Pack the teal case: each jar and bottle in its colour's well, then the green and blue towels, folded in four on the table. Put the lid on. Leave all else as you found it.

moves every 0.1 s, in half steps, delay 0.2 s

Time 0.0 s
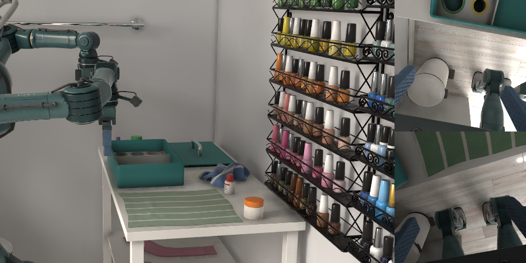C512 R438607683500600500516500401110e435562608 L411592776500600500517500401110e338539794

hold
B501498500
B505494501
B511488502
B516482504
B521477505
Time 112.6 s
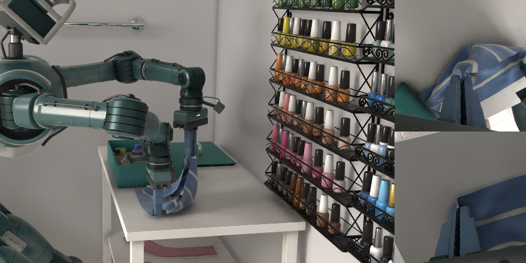C512 R477640652500600501475499597003e463565581 L497609685500600500445500416003e447555742

R486398489499468502500 L467444507500516500500
R486396489500460500500 L462440506500520500500
R483402489500456500500 L459442507502522501500
R481402488499450502500e480458487 L458442508502524501500
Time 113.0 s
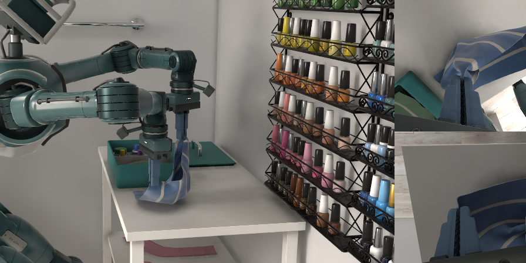C512 R474619650500600500455500589003e460556577 L490597687501600500436500423003e445548746

R483406487499448502500 L457446507499526502500e484470521
R483412487500450500500 L457450510499526502500e483470522
R481418488500450500500 L455452509500526500500
R480422487499448502500 L453454509500526500500
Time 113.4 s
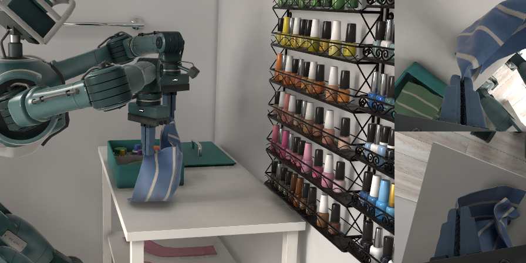C512 R470598647500600500425500566003e455548574 L481585688500600499423500436003e441541751

R479428484499448502500 L450458509502526501500
R478434483500448500500 L447462510502526501500
R478440483500448500500 L446464511500526500500
R475444483500448500500 L441466510500526500500
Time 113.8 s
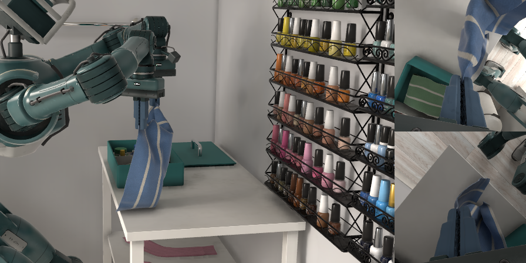C512 R465581644500600500405500532003e452543572 L470575691500600500412500453003e438537756

R470448480499450502500 L429468513500526500500e471470528
R464454475499454502500 L416474513500522503500e460460532
R458464473500464500500 L404482516500516503500e462470536
R458480470500478500500 L404490516500512500500e467484535
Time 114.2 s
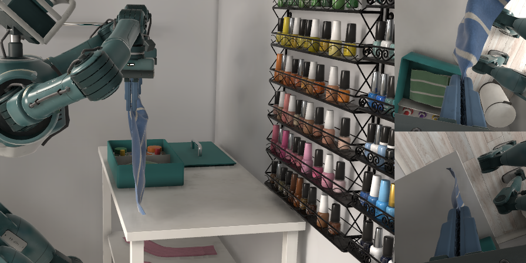C512 R459569640500600500400500494003e449541570 L456568693501600500404501471003e433532762

R464492475500488500500 L418496515e475490529
R473498482 L437500512500502503500e481492521
R487500490 L467502507e490496510
R495500496499500502500 L489502501
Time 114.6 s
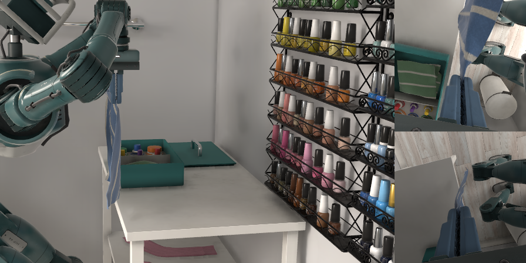C512 R450565634501600500402501478003e445541566 L437566697501600500402501479003e426527769

hold
hold
hold
hold
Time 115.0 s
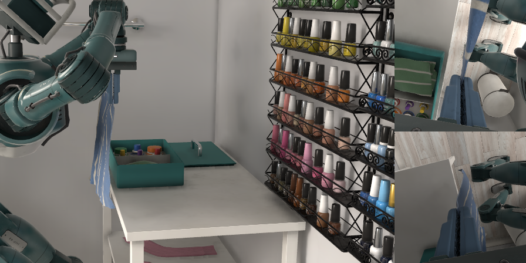C512 R449565633500600500402500478003e444541565 L434566697500600500402500478003e424527771

hold
hold
hold
hold
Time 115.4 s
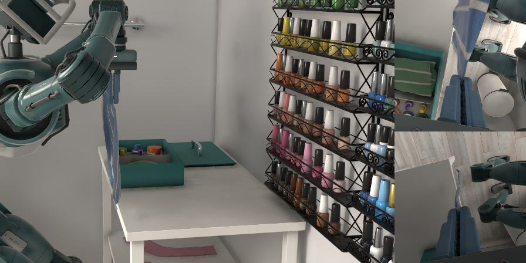C512 R449565633500600500402500478003e444541565 L434566697500600500402500478003e424527771

hold
hold
hold
hold
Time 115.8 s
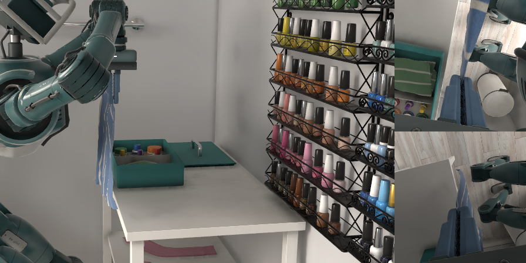C512 R449565633500600500402500478003e444541565 L434566697500600500402500478003e424527771

hold
hold
hold
hold
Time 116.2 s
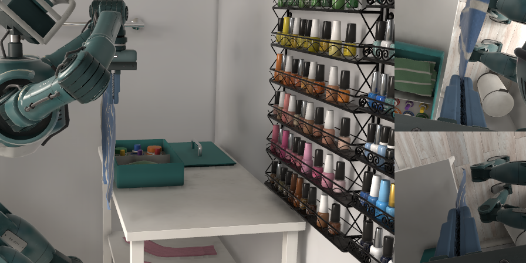C512 R449565633500600500402500478003e444541565 L434566697500600500402500478003e424527771

hold
hold
hold
hold
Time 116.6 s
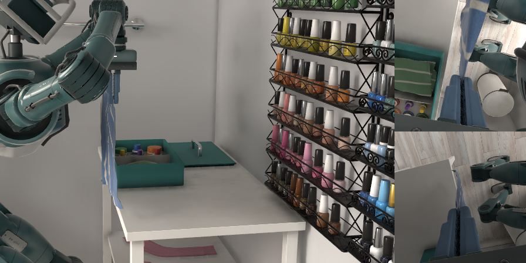C512 R449565633500600500402500478003e444541565 L434566697500600500402500478003e424527771

hold
hold
hold
hold
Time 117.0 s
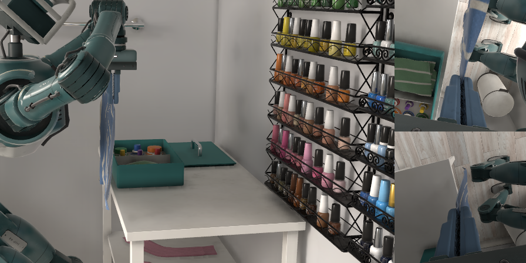C512 R449565633500600500402500478003e444541565 L434566697500600500402500478003e424527771

R498528499 L500526500
R503554500 L503552500
R525562504 L525562504
R549560512e512520501 L549558512
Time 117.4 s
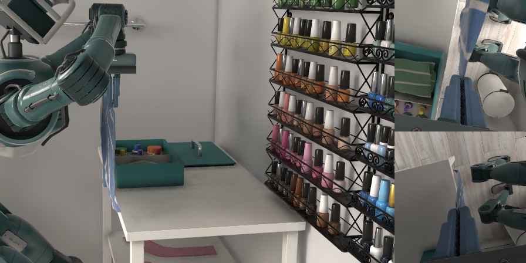C512 R449569633500600500402500478003e444542564 L434570697500600500402500478003e425528771

R566554516e518518509 L568554517
R576548516e523516516 L578548517
R579546518e527516521 L579546518
R579546518e527514524 L578546517
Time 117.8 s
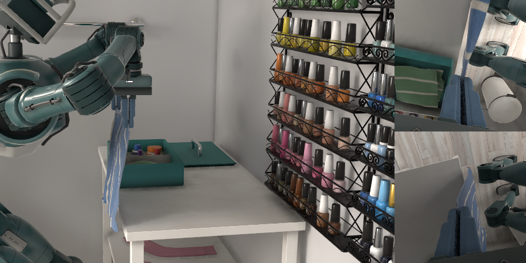C512 R460582636499600500402499478003e446548564 L445583700499600500402499478003e429536773

R579548518 L579546518
R578548517 L578546517
R578550517 L578548517e515526491
R579550518 L578550517e515522487
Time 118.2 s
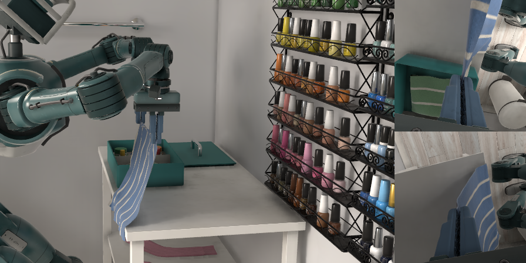C512 R478592640499600500402499478003e452551569 L463593704499600500402499478003e432544773

R578548517 L579548518
R577550519 L578548517
R579550518 L579550518
R575548518 L576548516
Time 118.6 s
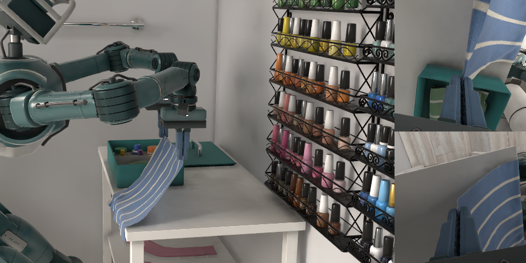C512 R495603643499600500402499478003e459555576 L480604707499600500402499479003e436550770

R565542515500500497500 L565540515
R551532512 L551530512
R528514506 L528516506500500497500
R510504503
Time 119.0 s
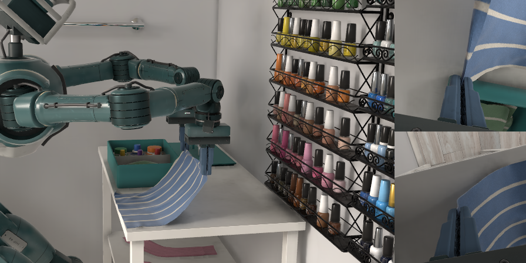C512 R509613647499600500402499478003e465560585 L494614711499600500402499479003e441557764

hold
R500500500
hold
hold
L501498498
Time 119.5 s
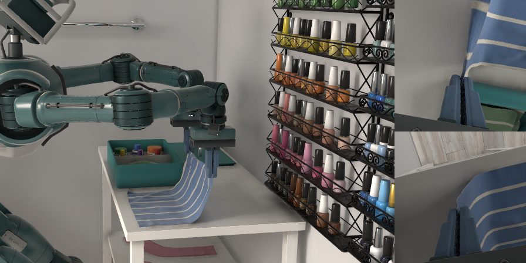C512 R512614647500600500402500478003e466561588 L497615711500600500402500479003e441559763

hold
hold
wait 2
R478504493 L479506491e497496508
R454510484 L454512484e490492520
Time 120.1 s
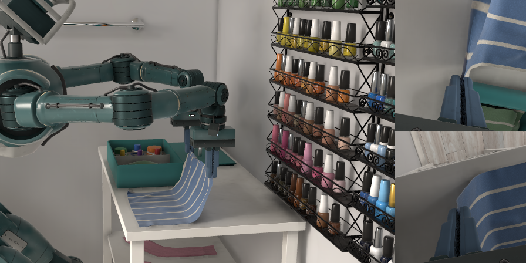C512 R512614647500600500402500478003e466561587 L497615711500600500402500478003e442559763

R439516478 L436516478
R430522476501500498500e469500448 L427520476500498497500
R427526476502498494500e464504445 L426526478502498494500
R429528480502498491500e465508450 L431530482502500491500
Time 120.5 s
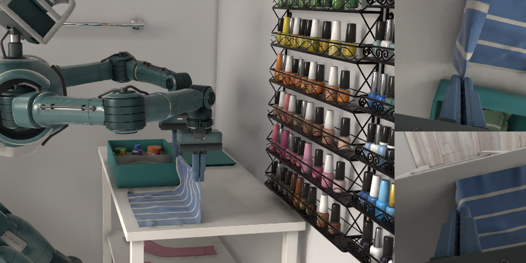C512 R501617644501600500402501478003e463561581 L486618707501600500402501478003e440558766

R433534481503500490500e466512456 L435534483503500490500
R440534486503500487500e468514460 L441536485503500487500
R449536488503500487500 L447536487503500487500
R455538490503500490500 L455538490503500490500
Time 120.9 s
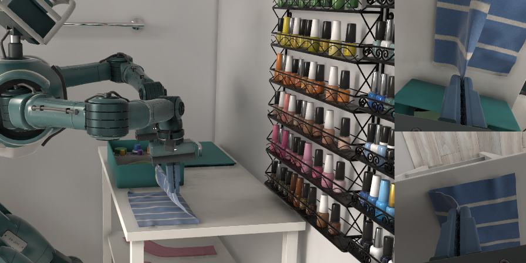C512 R486624640509600502403509478003e455563570 L471624703509600502403509478003e437559771

R462540491503500492500 L462540491502500491500
R466538491503500492500 L466540491502500494500
R471534492502500494500 L472536494502500494500
R476530494501500496500 L476530494502500494500
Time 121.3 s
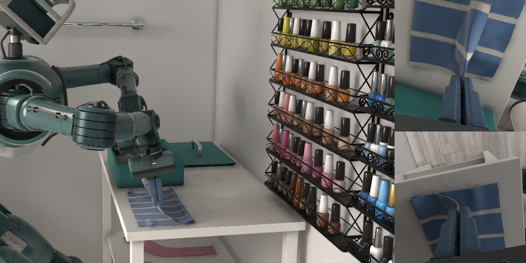C512 R477632637517598504404517478003e449567564 L462633701517598503404518478003e437561771

R487518497 L487518497
R496506499
L500500500
hold
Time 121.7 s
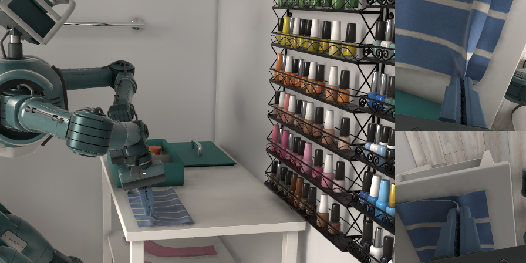C512 R473638636520598505405520478003e447569562 L458638700520598504405521478003e438565770

hold
R500500500500500500515 L500500500500500500521
hold
hold
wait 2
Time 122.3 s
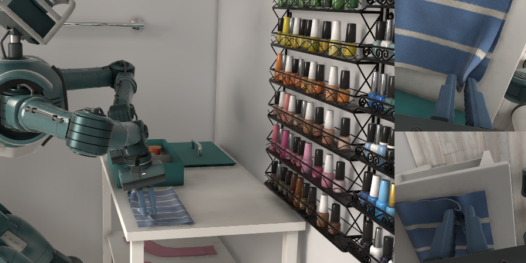C512 R473638636520598505405520478013e447569562 L458638700520598504405521478013e438565770

hold
R497502500 L497502500
R482510497 L482510497499500502500
R466518491499500502500 L463520492499500504500
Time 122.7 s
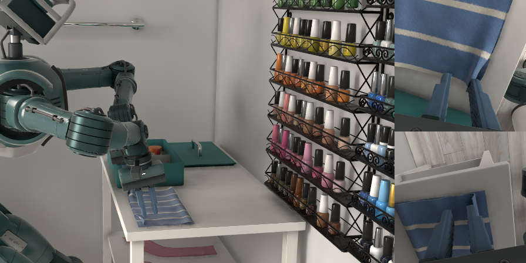C512 R473638636520598505405520478018e447569562 L457638700520598504405521478024e438565770

R450516486498500509500 L445512486499500512500
R445502486496500515500 L442494483495500519536
R463464489493500522500 L469462484493492522500
R487428490492496527500e505486504 L504440485493482525500e500472500
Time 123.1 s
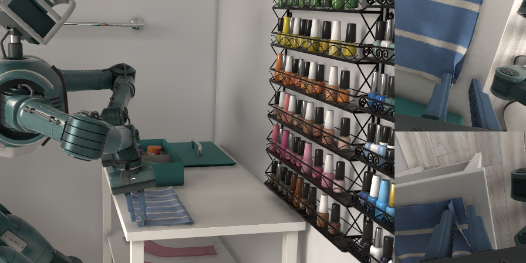C512 R464641634515599504404516478018e445571560 L448641698514599503404514478024e439567769

R503420477495480519500 L527454478495468516500
R509430459498464509500 L534482469498454506500
R514444453500456503500e458470470 L532500469499448502500e509504482
R516454454499452502500 L532500472500446500500e514502473
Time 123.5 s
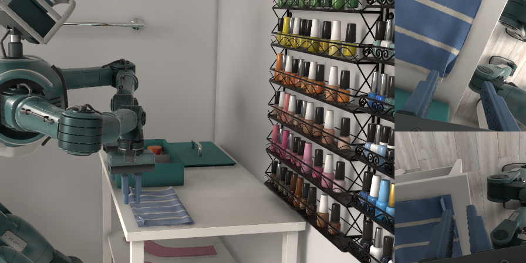C512 R461627630501600500405501468018e443568558 L450632694500600500408500460059e439563768

R516458454499450502500 L531500473501446498500e515500468
R514458453500450500500 L529500472501446498500
R514454453500450500500 L528500474500446500500
R513454454499454502500 L528502474500448500500
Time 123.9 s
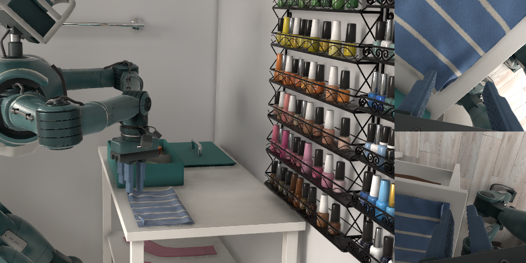C512 R465616620500600500423500436018e433564552 L456631687500600500432500427060e443564761

R511456456500468500500 L529500472500448500500
R509462462500482500500 L529500472500446500500
R506478479 L529500472500446500500e508496471
R502494494 L531500473498446499500
